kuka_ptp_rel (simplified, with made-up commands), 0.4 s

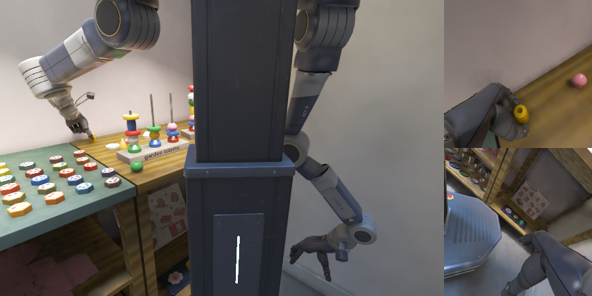R joints -7 7 125 45 3 -77 -168, 104 -288 547, 0 0 -100, 65 76 0, 96, tips 15 -12 123, 21 106 124, 4 106 125, -13 107 122, -28 104 102. L joints 63 67 -86 31 102 -37 -8, 591 582 874, 20 -31 -93, -84 -54 0, 29, tips 15 -16 125, 15 -75 125, 6 -43 74, -10 -41 66, -21 -40 59. Torso joints 641. Base. Camera -475 50 1172, 94 -7 -32, -7 -100 1

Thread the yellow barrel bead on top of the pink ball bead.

R: PTP_REL {A1 -0.01, A2 0.08, A3 0.13, A4 0.06, A5 -0.13, A6 0.00, A7 -0.04}
L: PTP_REL {A1 -0.62, A2 -0.53, A3 0.64, A4 -1.19, A5 0.32, A6 0.13, A7 -1.18}
L: GRIP(1.6)
L: SET_thumb({thumb_x 0.4, thumb_y -7.2, thumb_z -0.4})
L: SET_index({index_x 0.0, index_y 6.5, index_z 0.0})
